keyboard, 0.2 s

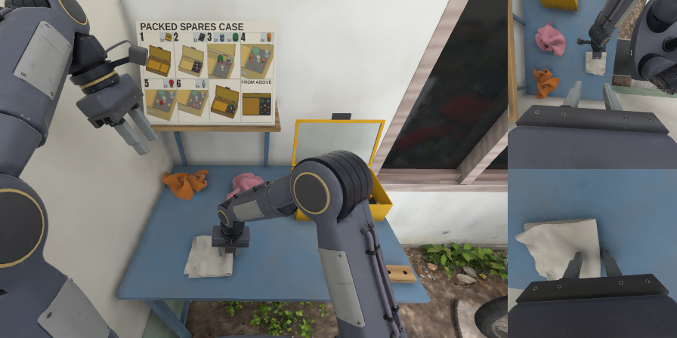R -83 680 351, -14 99 -1, 99 14 6, 40. L -225 254 374, 30 95 0, 0 0 -100, 40. Base. Head 0 41. Camera 696, 0 66 75, 100 0 0

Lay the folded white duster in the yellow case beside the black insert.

R> a2 x9
